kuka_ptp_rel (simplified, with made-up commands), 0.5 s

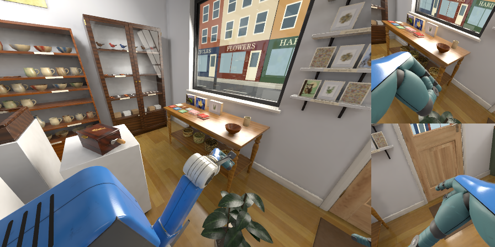R joints 15 10 -2 143 -2 -95 80, 533 -189 204, 65 51 -57, 62 -79 0, 92, tips 20 -27 117, 22 117 119, 6 44 74. L joints 15 10 -3 143 -3 -95 81, 534 184 203, 64 -51 -57, -62 -79 0, 0, tips 21 -44 81, 17 -47 124, 6 -43 74. Torso joints 416. Base. Head 42 25. Camera 120 64 565, 67 61 -43, 67 -74 0

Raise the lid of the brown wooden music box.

R: PTP_REL {A1 -0.29, A2 0.10, A3 0.67, A4 -0.06, A5 0.69, A6 0.35, A7 -0.14}
R: GRIP(92.0)
L: PTP_REL {A1 0.31, A2 -0.11, A3 -0.66, A4 -0.09, A5 -0.67, A6 -0.28, A7 0.14}
SET_base({forward -4.3, left 64.9, turn_left -4.73})
